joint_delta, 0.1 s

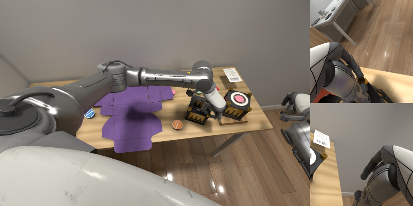R joints 12 43 -22 121 9 -67 42, 625 -336 993, 31 -6 -95, 95 0 31, 14, tips 16 29 122, 18 72 124, 7 47 80, -11 43 71. L joints 53 25 -63 99 76 -63 -32, 533 -72 904, 1 1 -100, 24 97 2, 3, tips 17 -37 122, 19 -65 123, 7 -47 69, -11 -46 61. Torso joints 824. Base. Head 24 56. Camera 120 27 1510, 51 23 -83, 40 -92 0

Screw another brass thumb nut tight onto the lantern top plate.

R500500500500501501500499t500500500i500500500m500500500r500500500 L559458499387670401214497t501489496i501510495m500499500r500500500 B500500500 E499500
